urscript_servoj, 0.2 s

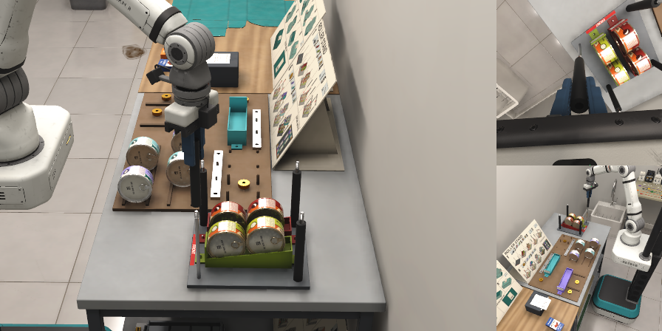R joints 31 22 96 0 61 0, 516 -271 319, 0 0 -100, 51 86 0, 18. Torso joints 610. Base. Camera 616 -1439 1044, 0 84 -54, 100 0 1
servoj([0.5347, 0.3889, 1.6793, -0.0033, 1.0700, 0.0022])
rq_move(213)
set_torso([0.610])
set_base([0.000, 0.000, 0.0000])

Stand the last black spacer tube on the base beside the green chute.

servoj([0.5328, 0.3921, 1.6864, -0.0031, 1.0598, 0.0041])
rq_move(229)
set_base([0.000, 0.000, -0.0001])
